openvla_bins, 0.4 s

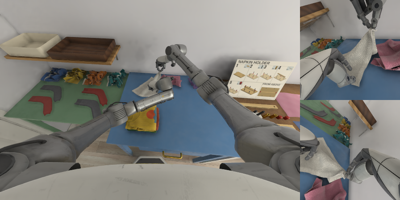R 86 -253 844, 1 43 90, -92 -35 18, 0, tips 17 43 134, 19 60 135, 7 49 68, -11 46 60. L 43 -83 839, 10 44 89, 76 55 -35, 11, tips 15 -31 134, 17 -69 135, 7 -47 80, -11 -43 71. Base. Head 0 54. Camera 1456, 0 -58 -81

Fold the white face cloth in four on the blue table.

128 128 128 128 128 128 0 128 128 128 128 128 128 128 128 128 128 128 128 128 130 133 127 122 125 44 128 131 128 129 125 128 128 128 128 128 128 128 128 128 128 128 128
